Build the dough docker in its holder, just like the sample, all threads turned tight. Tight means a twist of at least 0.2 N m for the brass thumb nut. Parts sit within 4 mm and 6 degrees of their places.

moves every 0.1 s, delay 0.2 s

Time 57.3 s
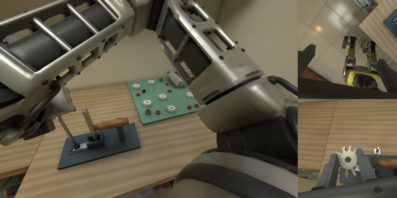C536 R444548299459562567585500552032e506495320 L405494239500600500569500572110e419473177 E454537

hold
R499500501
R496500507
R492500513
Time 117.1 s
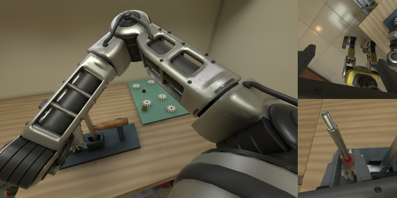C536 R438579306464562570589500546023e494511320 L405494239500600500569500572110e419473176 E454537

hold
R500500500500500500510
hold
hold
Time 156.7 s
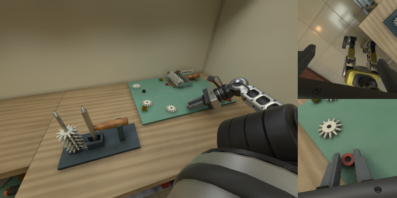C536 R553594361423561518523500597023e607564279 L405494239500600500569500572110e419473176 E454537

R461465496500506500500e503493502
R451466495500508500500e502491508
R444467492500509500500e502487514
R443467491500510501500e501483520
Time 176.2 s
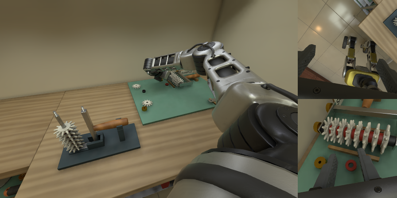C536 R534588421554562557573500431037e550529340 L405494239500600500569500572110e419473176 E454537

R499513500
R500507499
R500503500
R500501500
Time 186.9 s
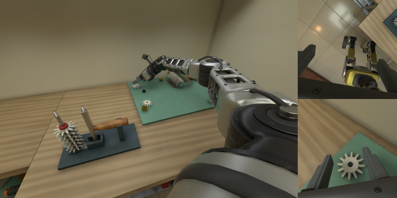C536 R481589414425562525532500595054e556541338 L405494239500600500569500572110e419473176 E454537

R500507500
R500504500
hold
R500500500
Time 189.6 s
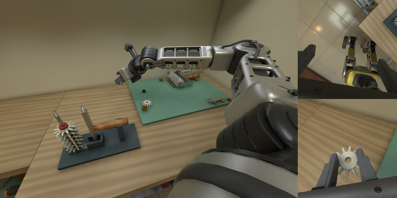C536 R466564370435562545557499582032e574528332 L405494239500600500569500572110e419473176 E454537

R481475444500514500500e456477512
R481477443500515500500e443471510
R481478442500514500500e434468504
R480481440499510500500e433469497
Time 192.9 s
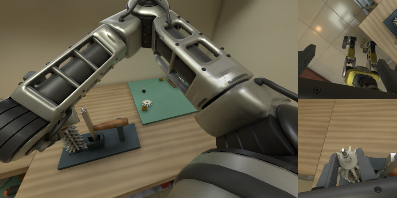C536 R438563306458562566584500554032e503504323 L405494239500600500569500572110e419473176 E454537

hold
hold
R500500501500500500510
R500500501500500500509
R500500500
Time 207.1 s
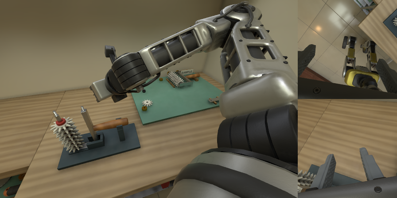C536 R465559335443562554568500573045e562510333 L405494239500600500569500572110e419473176 E454537

R536527536500484500500e550548466
R535526534500486500500e534528470
R533525533501487500500e522513478
R531524531501487500500e514506485
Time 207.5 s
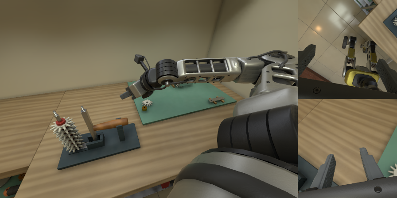C536 R481571351431562538549501587045e590534321 L405494239500600500569500572110e419473176 E454537

R530523530501488500500
R525519525501490500500
R518515518501492500500
R510508510501495500500
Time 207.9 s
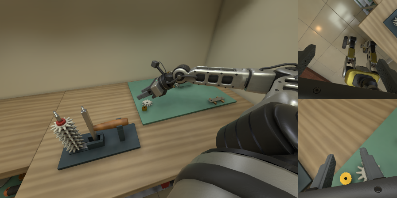C536 R494581364425562525532501595045e597538314 L405494239500600500569500572110e419473176 E454537

R504504504
hold
hold
R499504499
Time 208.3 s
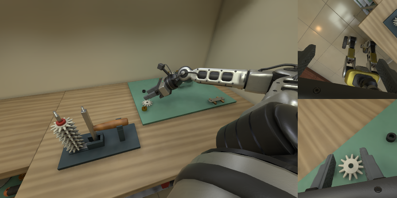C536 R500585370423561520525500597045e597538314 L405494239500600500569500572110e419473176 E454537

R499510499500499500500
R500517500
R500520500500499499500
R500518500
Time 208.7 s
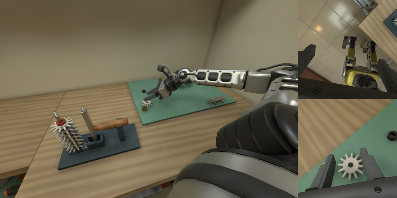C536 R499588370423561519524500597045e596538315 L405494239500600500569500572110e419473176 E454537

R500513500500500500500e497495506
R500507500
R500504499
hold
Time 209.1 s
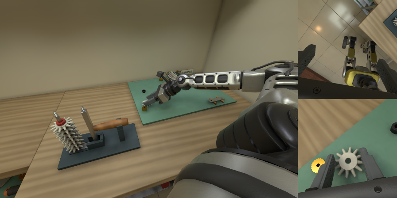C536 R499595370424562519524500597045e595536317 L405494239500600500569500572110e419473176 E454537

hold
R500500500500500500482
hold
hold
hold
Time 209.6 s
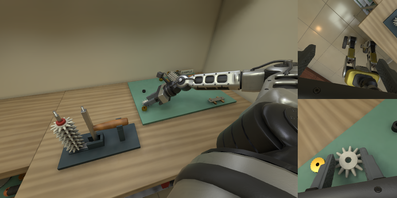C536 R499595370423562519524500597041e594536317 L405494239500600500569500572110e419473176 E454537

hold
R500500500500500500493
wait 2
R500494501
R498486502
R493474507
R485465513500502500500
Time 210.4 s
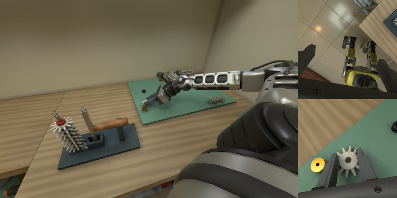C536 R499594370423562519524500597032e594536317 L405494239500600500569500572110e419473176 E454537

R474460517500503500500
R464458516500504500500
R458458504500505500500
R457460488500506500500
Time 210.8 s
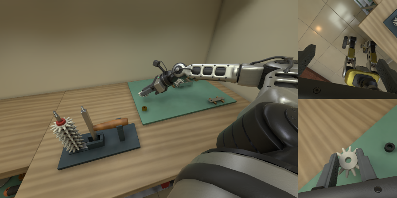C536 R493581374424562520526500597032e591534320 L405494239500600500569500572110e419473176 E454537

R459464472500507500500
R462469462500509500500
R467474458500513500500e481484511
R472477457500516501500
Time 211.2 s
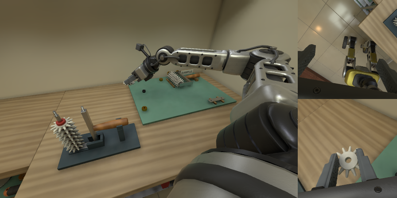C536 R475564370426562527534500594032e582530327 L405494239500600500569500572110e419473176 E454537

R474480454500517501500
R475483450499517500500
R476484447499516500500e444468513
R477484446499515501500e435465507
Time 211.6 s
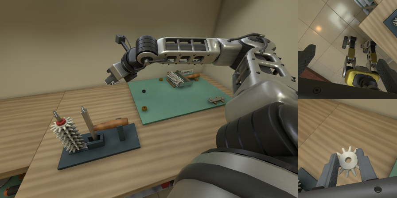C536 R463554352433561542552499585032e571523333 L405494239500600500569500572110e419473176 E454537

R478485445500515501500e428463500
R480487443500514500500e423464491
R481488443500513500500e423466481
R481490444499512500500e426471471
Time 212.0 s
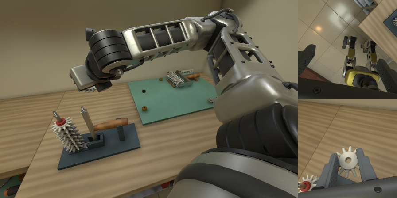C536 R453547329444561555570500571032e545508336 L405494239500600500569500572110e419473176 E454537

R484496450499510500500e436479468
R487503458500508499500e449484468
R492509473500505500500e468486474
R496513488e486492486
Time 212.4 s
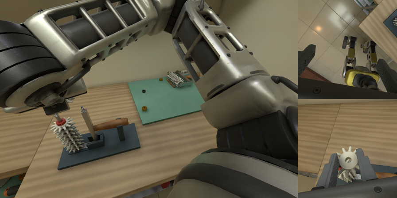C536 R446543305454561564582500558032e515496326 L405494239500600500569500572110e419473176 E454537

R499510498
hold
R500501500
hold
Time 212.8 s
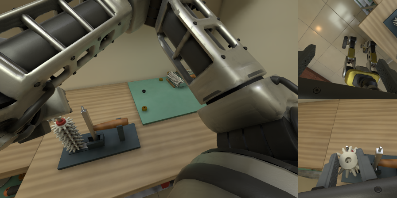C536 R443547298457561566584500554032e506493318 L405494239500600500569500572110e419473176 E454537

hold
R497500505
R492500512
R489501516
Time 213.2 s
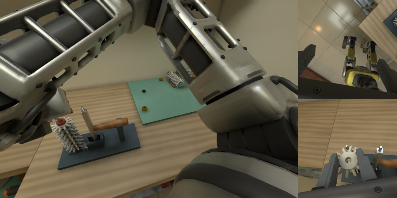C536 R443548298457561566584500554032e506493319 L405494239500600500569500572110e419473176 E454537

R489503517
R491503513500500500500
R494502508
R497505504
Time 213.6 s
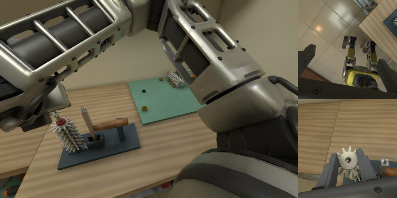C536 R439548305457562566584500554032e507495321 L405494239500600500569500572110e419473176 E454537

R499509501
R500513500
R500515500
R501516500
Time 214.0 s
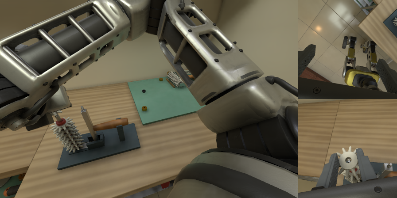C536 R438551306457562566584500554032e507496322 L405494239500600500569500572110e419473176 E454537

R501517500
R500514500
R499509500
R500504500
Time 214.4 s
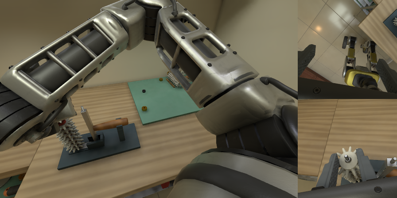C536 R438558306457562566584500554032e505500322 L405494239500600500569500572110e419473176 E454537

hold
R500500500
hold
R500500500500501500510
Re499496497
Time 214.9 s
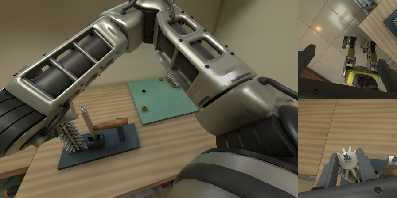C536 R438560306457562566584500554032e504501323 L405494239500600500569500572110e419473176 E454537

hold
hold
R500500500
R500495500
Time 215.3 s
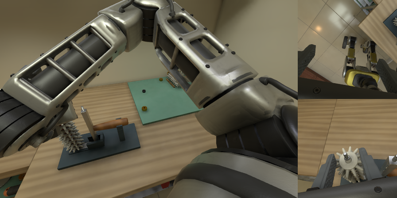C536 R438560306458561567585500553042e504500322 L405494239500600500569500572110e419473176 E454537

R500487500500499500494
R502476507
R504467516
R510477533
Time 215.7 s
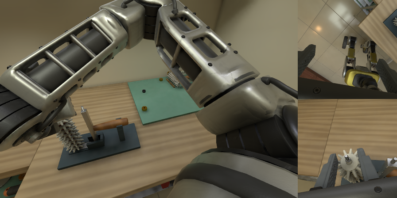C536 R438556307457562566584500554036e505499322 L405494239500600500569500572110e419473176 E454537

R516495549500499500500
R521509559500498500500e553515525
R525515560500498500500e556519521
R528517557e556522517
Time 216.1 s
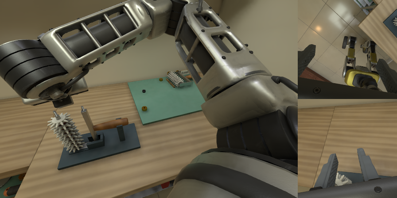C536 R443549323457562566584500555036e519498328 L405494239500600500569500572110e419473176 E454537

R531519555500499500500e555525512
R532521554500498500500e555526507
R533523553500498500500e553527502
R534524551500498500500e549527497
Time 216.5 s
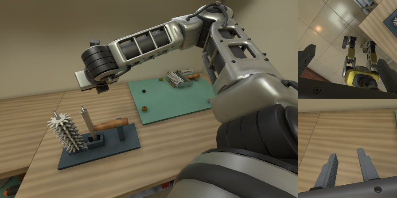C536 R455557347455562565582500557036e543507336 L405494239500600500569500572110e419473176 E454537

R536525550500498500500e545526493
R536526549500498500500e542527491
R537526548501498500500e535527490
R538527547501498500500e531521488
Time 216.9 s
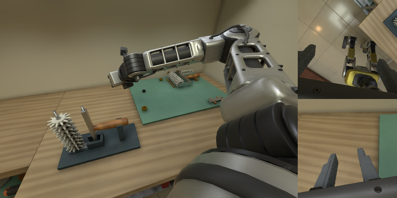C536 R469567369453562563580500560036e564518335 L405494239500600500569500572110e419473176 E454537

R538528546500498500500e522516490
R534525541e515514493
R530521535500499500500
R523516526
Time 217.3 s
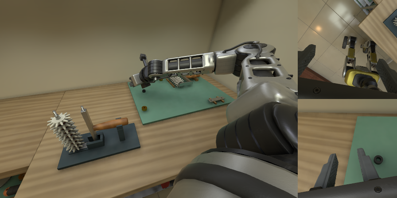C536 R485579389451562562578500562036e577528331 L405494238500600500569500572110e419473176 E454537

R516512518501499500500
R508507509
R503502503500500500500
hold
